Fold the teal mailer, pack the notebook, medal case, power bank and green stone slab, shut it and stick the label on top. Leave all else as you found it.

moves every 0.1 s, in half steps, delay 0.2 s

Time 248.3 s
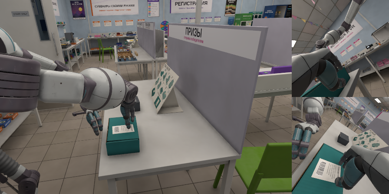C523 R473624458502600500505500600051t520523653i529596655m506592654e426529341 L429634464539562432469579554039t521471653i529413655m506412655e332584592

R469448386i500505500m500506500e436472398 L460416582t500511500i500490500m500490500
R471448388e431474403 L459416584
R471448390 L457416585
R471448397 L458420577
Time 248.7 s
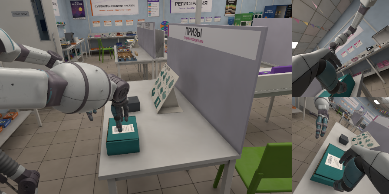C523 R466611433503600500505500600070t521513653i530603655m506603654e411521315 L419616482539562432469579554068t521486653i530398655m506398655e316562606

R479470431 L472448550
R494488470
hold
hold
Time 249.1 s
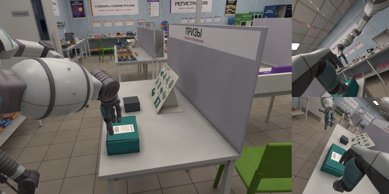C523 R461604419503600501505499600070t521512653i530603655m506603654e401520304 L412604492539562432470579554070t521487653i530397655m506397655e306549610

hold
hold
R496498497
R496498499 L496498499
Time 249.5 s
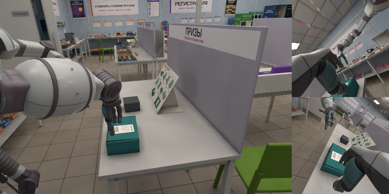C523 R462604419502600500505500600070t521512653i530603655m506603654e401520304 L413605493539562431470579553070t521487653i530397655m506397655e306549610

R498500500 L498498500
R498500500
R498500500
hold
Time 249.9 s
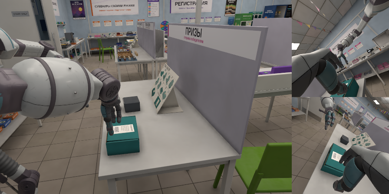C523 R462604419502600500505500600070t521512653i530603655m506603654e401519304 L412604493539562431470579554070t521487653i530397655m506397655e306549610

hold
hold
hold
hold
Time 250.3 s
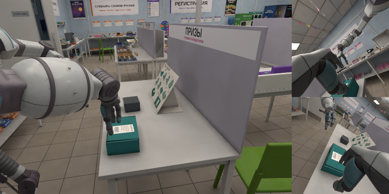C523 R461604419502600500505500600070t521512653i530603655m506603654e401519304 L412604492539562431470579554070t521487653i530397655m506397655e306549610

hold
hold
hold
hold
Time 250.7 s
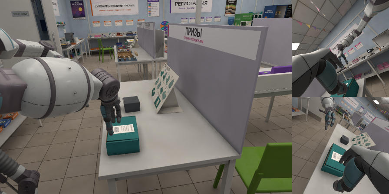C523 R461604419502600500505500600070t521512653i530603655m506603654e401519304 L412604492539562431470579554070t521487653i530397655m506397655e306549610

hold
hold
hold
hold
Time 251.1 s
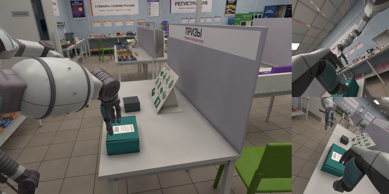C523 R461604419502600500505500600070t521512653i530603655m506603654e401519304 L412604492539562431470579554070t521487653i530397655m506397655e306549610

done
